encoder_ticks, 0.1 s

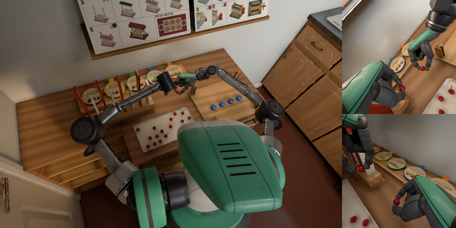R joints 93 43 -75 86 110 -58 9, 583 -49 91, -35 44 -83, 80 60 -1, 6, tips 15 32 124, 15 61 125, 7 44 69, -10 41 61, -21 40 55. L joints 111 36 -76 110 68 -87 63, 536 36 173, 0 -1 -100, -99 17 0, 5, tips 15 -33 124, 16 -61 125, 7 -45 65, -10 -41 58, -22 -41 53. Torso joints 155. Base. Camera -6 211 923, 47 -20 -86, -24 -97 9
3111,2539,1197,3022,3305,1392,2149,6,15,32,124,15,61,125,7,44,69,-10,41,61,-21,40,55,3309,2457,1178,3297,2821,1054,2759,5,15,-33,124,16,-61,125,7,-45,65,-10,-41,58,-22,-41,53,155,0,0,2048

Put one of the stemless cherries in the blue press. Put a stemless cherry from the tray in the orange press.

3115,2508,1200,2954,3285,1405,2164,0,15,35,123,16,58,124,7,43,68,-10,41,61,-21,40,55,3322,2407,1164,3218,2790,1013,2823,0,15,-39,122,16,-55,124,7,-45,65,-10,-41,58,-21,-40,53,155,0,0,2048
